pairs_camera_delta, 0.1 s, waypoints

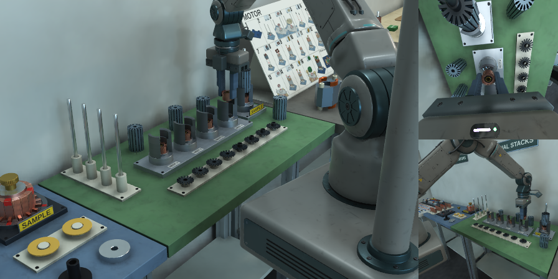R 50 -128 1496, 2 90 43, 79 25 -57, 28. Camera 1407, -1 -90 -43

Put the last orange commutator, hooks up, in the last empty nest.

position x=+0 y=+15 z=+8 rotation rx=+0.2 ry=-1.0 rz=-0.2 grip=-10
